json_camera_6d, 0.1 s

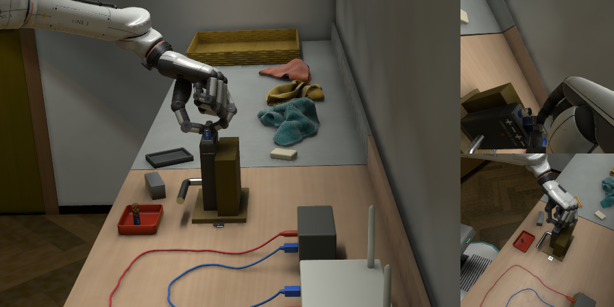R -46 -43 1683, 15 98 -15, 99 -15 1, 1, tips 25 50 154, 26 80 156, 9 64 89, -14 60 79, -31 59 72. Camera 734, -5 -94 -35
{"arm": {"position": [-0.046, -0.043, 1.683], "rotation": [0.012, 0.151, 0.989, 0.988, -0.153, 0.011], "gripper": 0.001, "thumb": [0.025, 0.050, 0.154], "index": [0.026, 0.080, 0.156], "middle": [0.009, 0.064, 0.089], "ring": [-0.014, 0.060, 0.079], "little": [-0.031, 0.059, 0.072]}}

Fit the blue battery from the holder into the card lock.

{"arm": {"position": [-0.047, -0.037, 1.686], "rotation": [0.012, 0.150, 0.989, 0.988, -0.153, 0.011], "gripper": 0.000, "thumb": [0.025, 0.056, 0.151], "index": [0.027, 0.073, 0.153], "middle": [0.009, 0.064, 0.089], "ring": [-0.014, 0.061, 0.079], "little": [-0.031, 0.059, 0.072]}}
